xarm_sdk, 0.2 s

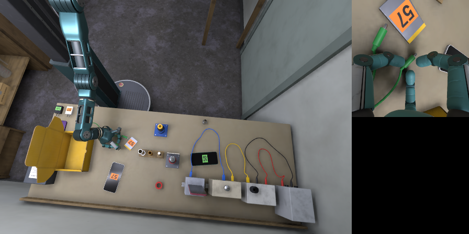R 240 -485 14, 42 -32 -85, -20 -95 26, 24, tips 0 -20 137, 18 10 137, -17 10 136. Base. Camera 595 -578 1072, -3 30 -95, 99 15 1
arm.set_servo_cartesian([239.8, -484.6, 14.1, 163.0, -27.2, -3.9])
arm.set_gripper_position(137)
arm.move_thumb(0.0, -20.1, 136.9)
arm.move_index(17.6, 10.2, 136.5)
arm.move_middle(-17.4, 10.1, 136.5)
base.move(0.0, 0.0, 0.0)

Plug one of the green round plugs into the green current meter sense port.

arm.set_servo_cartesian([240.8, -484.6, 6.0, 163.0, -27.1, -3.9])
arm.move_thumb(0.0, -19.3, 136.7)
arm.move_index(17.5, 9.9, 136.8)
arm.move_middle(-17.3, 10.4, 136.4)
base.move(0.1, 0.0, 0.0)
